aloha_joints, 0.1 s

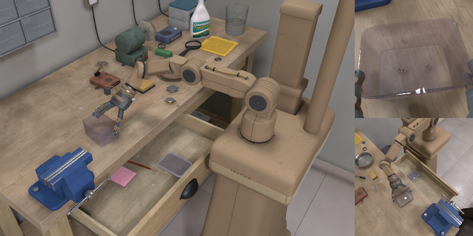R joints 85 78 36 36 70 -26, 259 -480 206, 73 -20 -66, -27 -96 1, 106, tips 0 -63 122, 10 65 122, -10 62 123. Torso joints 476. Camera 913 281 1007, -64 -44 -63, -57 82 -1
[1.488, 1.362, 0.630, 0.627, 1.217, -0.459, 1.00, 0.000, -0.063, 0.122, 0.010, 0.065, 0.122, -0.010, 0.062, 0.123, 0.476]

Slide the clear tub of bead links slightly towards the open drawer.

[1.488, 1.365, 0.625, 0.625, 1.221, -0.456, 0.90, 0.000, -0.054, 0.126, 0.010, 0.053, 0.126, -0.010, 0.053, 0.126, 0.476]
